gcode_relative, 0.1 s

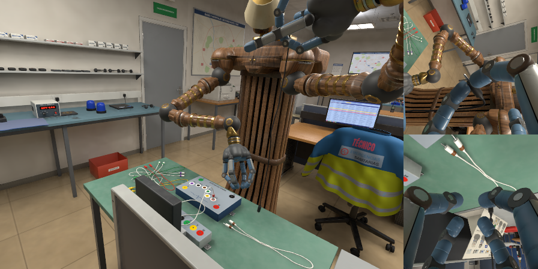R 509 250 184, 33 48 -81, -26 87 42, 37, tips 0 -29 179, 28 0 179, 0 28 179, -28 0 178. L 649 388 767, -20 -96 -22, 40 -28 87, 5, tips 0 12 161, 126 0 173, 2 -13 163, -113 0 178. Base. Camera 1219 665 661, -70 -65 -30, -69 72 5

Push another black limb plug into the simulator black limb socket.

T1 G91 G1 X0.0 Y0.0 Z0.0 A0.0 B0.0 C0.0 S37.9
T2 G91 G1 X0.0 Y0.0 Z0.0 A0.0 B0.0 C0.0 S0.0
T2 M100 (middle) -1.3 0.4 -0.1
T2 M100 (ring) -1.3 0.0 -0.8
